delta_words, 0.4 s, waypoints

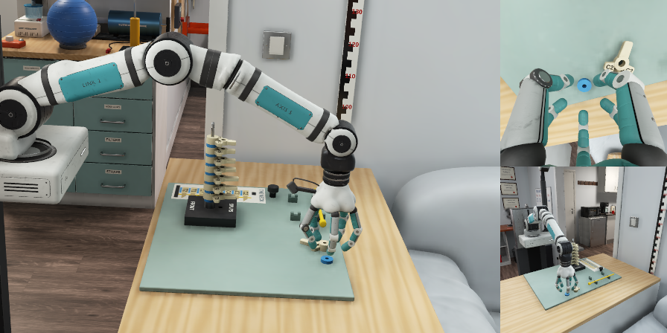R 224 738 1509, -1 100 0, 95 1 31, 59, tips 0 -38 146, 35 -11 147, 22 30 147, -22 30 147, -35 -12 147. Base. Camera 802, 2 35 94, 100 -6 0

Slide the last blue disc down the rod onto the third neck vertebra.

R left 1 down 11 away 1 tipaway 0 close 4t500503500i497501500m498497500r503497500l503502500 B500500500
